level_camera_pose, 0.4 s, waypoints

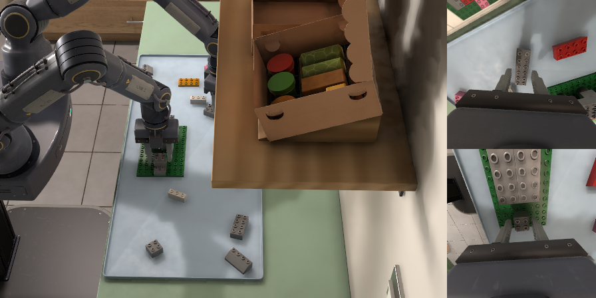R -179 1396 1305, 0 100 0, 100 0 -1, 42. L -14 1392 1508, 0 100 0, -48 0 -88, 42. Base. Camera 1449, 0 72 69, 100 1 0
R455849576500600500600500499042 L496848627500600500452500412042 B500500500

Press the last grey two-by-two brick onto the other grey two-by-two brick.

R455842566500600500599500485042
